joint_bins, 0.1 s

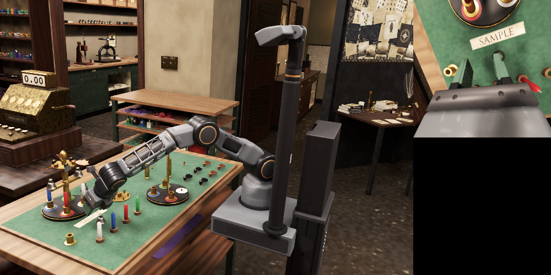R joints -53 52 65 -41 51 84, 526 449 100, 59 -8 -81, -14 -99 0, 43. Torso joints 526. Base. Camera -301 1276 731, 41 -86 -30, -90 -44 4

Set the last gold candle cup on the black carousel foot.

126 137 114 135 120 106 116 128 128 128 128
